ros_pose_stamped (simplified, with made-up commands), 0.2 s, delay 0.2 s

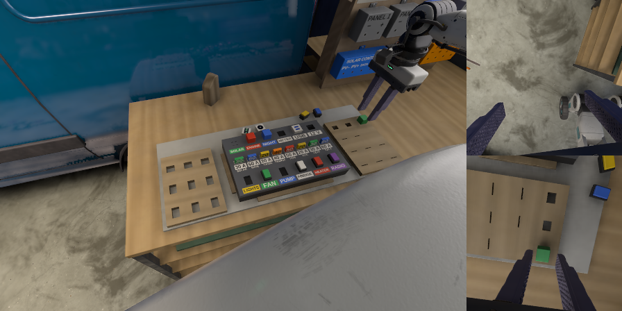R 378 -639 63, 0 0 -100, 98 -21 0, 38. L 349 400 276, 0 0 -100, 20 -98 0, 128. Base. Head -28 53. Camera 135 -34 506, 53 -28 -80, -47 -88 0
right_pose: {position: {x: 0.3785, y: -0.6385, z: 0.0632}, orientation: {x: -0.778, y: -0.629, z: 0.002, w: 0.001}}
right_gripper: {position: 0.0376}
left_pose: {position: {x: 0.3493, y: 0.4002, z: 0.2758}, orientation: {x: 0.995, y: 0.102, z: -0.002, w: 0.001}}
left_gripper: {position: 0.1280}
base: {forward: 0.0000, left: 0.0000, turn_left: 0.000}
head: {pan: -0.487, tilt: 0.934}

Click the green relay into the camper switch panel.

right_pose: {position: {x: 0.3768, y: -0.6362, z: 0.0439}, orientation: {x: -0.778, y: -0.628, z: 0.002, w: 0.000}}
left_pose: {position: {x: 0.3493, y: 0.4001, z: 0.2757}, orientation: {x: 0.995, y: 0.102, z: -0.002, w: 0.000}}
head: {pan: -0.488, tilt: 0.933}
